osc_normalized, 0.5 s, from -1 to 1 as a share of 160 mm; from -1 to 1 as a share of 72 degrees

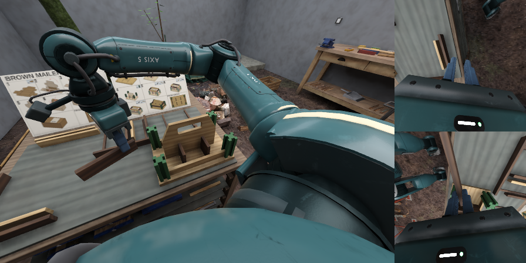R 388 -67 231, -1 2 -100, 100 9 -1, 11. L 406 299 185, 7 -22 -97, -70 68 -20, 20. Base. Head -43 43. Camera 90 -57 490, 54 -49 -68, -68 -74 0

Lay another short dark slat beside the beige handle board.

[0.000, 0.000, 0.000, 0.000, 0.000, 0.000, 1.00, 0.000, 0.000, 0.000, 0.000, 0.000, 0.000, 0.63, -0.028, -0.074, 0.000, 0.000, 0.000]
